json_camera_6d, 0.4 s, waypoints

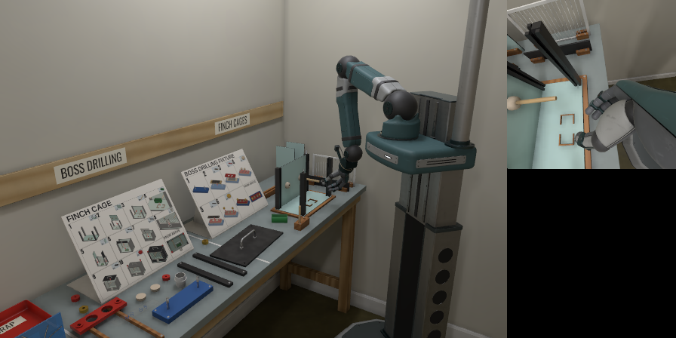R 346 76 1930, -73 52 44, 67 41 62, 35, tips 15 22 124, 21 71 125, 4 73 125. Base. Camera 798, -2 -95 -31
{"arm": {"position": [0.346, 0.076, 1.930], "rotation": [-0.143, -0.748, 0.648, 0.668, 0.410, 0.621], "gripper": 0.035, "thumb": [0.015, 0.022, 0.124], "index": [0.021, 0.071, 0.125], "middle": [0.004, 0.073, 0.125]}, "base": [0.000, 0.000, 0.000]}

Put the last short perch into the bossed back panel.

{"arm": {"position": [0.330, 0.092, 1.854], "rotation": [-0.677, -0.526, 0.514, 0.478, 0.217, 0.851], "gripper": 0.034, "thumb": [0.015, 0.022, 0.124], "index": [0.021, 0.071, 0.125], "middle": [0.004, 0.072, 0.125]}, "base": [0.000, 0.000, 0.000]}
